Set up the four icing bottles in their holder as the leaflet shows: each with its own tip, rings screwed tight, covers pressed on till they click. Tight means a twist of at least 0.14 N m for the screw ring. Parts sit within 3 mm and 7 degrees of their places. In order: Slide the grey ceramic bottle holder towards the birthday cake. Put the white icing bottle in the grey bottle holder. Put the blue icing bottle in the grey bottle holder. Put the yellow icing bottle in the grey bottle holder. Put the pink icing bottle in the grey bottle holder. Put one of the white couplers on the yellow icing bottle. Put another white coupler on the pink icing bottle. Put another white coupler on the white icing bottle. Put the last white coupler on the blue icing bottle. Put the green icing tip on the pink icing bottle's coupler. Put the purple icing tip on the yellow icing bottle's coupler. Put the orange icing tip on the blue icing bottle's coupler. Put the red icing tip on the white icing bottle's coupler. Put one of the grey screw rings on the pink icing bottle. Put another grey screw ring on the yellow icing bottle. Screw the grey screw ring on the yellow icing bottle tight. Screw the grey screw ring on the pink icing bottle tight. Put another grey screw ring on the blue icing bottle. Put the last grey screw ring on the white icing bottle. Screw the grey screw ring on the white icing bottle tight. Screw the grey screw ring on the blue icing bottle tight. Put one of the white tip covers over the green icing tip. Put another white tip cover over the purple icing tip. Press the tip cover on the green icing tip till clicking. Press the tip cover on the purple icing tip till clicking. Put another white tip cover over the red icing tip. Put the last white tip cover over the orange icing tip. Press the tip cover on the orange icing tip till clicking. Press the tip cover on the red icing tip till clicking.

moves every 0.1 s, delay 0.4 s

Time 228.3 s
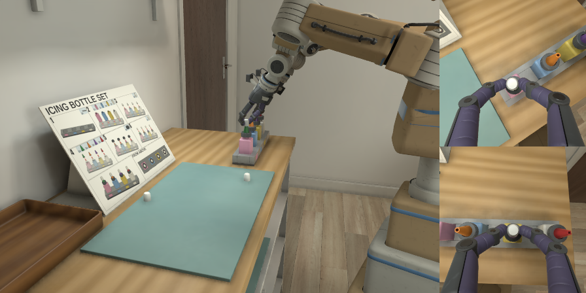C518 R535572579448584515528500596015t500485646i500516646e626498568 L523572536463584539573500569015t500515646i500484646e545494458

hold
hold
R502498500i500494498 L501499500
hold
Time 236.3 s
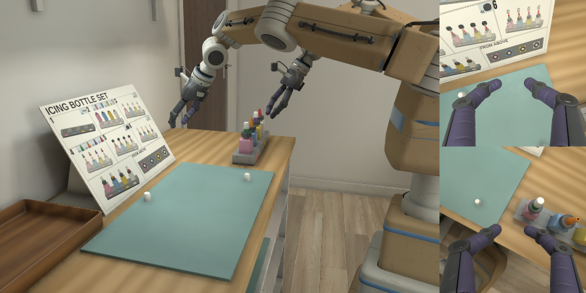C518 R534561514448585490482500598033t500475646i500525647e615481554 L464561484454585526550500587033t500525646i500476647e530495425

B500522509
B500511504
hold
hold
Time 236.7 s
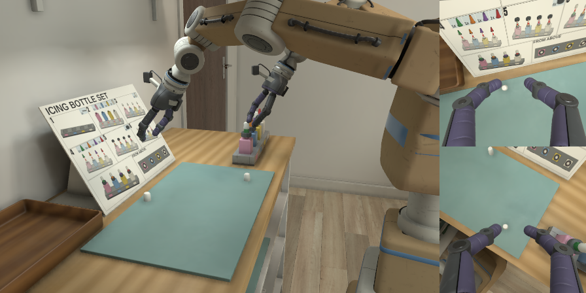C518 R521561493449585488477500597033t500475646i500525647e599481536 L453562459453585524545500589033t500525646i500476647e522495402

hold
hold
hold
hold
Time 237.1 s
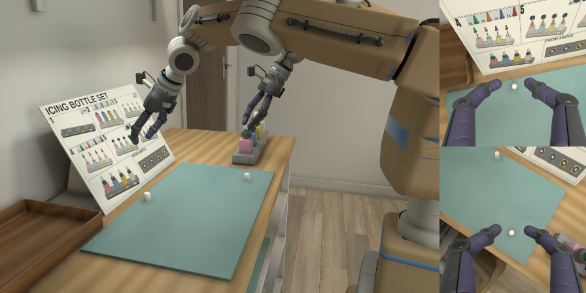C518 R521561492449585487477501597033t500475646i500525647e596481533 L453561458452585524545500589033t500525646i500476647e520495399

hold
R501511500 L502511499
R502525500 L502525499
R502537500500500501500 L502536498
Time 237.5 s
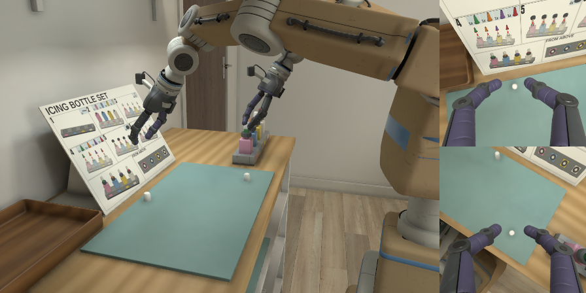C518 R521561491449585487477500597033t500475646i500525647e596481533 L452562458452585524545500589033t500525646i500476647e520495398

R502545499 L502543499501500501500
R502548499500501501500 L503546499
R502546500 L503545499501501501500
R503540500500500502500 L503539499
